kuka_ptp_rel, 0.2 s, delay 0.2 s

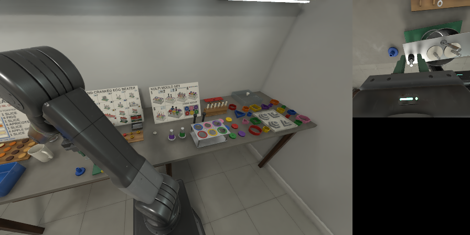R joints -54 34 90 0 55 54, 389 342 127, 0 0 -100, 0 -100 0, 32. Torso joints 474. Base. Camera -87 -21 685, 74 -20 -65, -27 -96 0

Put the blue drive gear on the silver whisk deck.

PTP_REL {A1 -0.49, A2 -1.60, A3 -1.86, A4 -0.01, A5 3.55, A6 3.76}
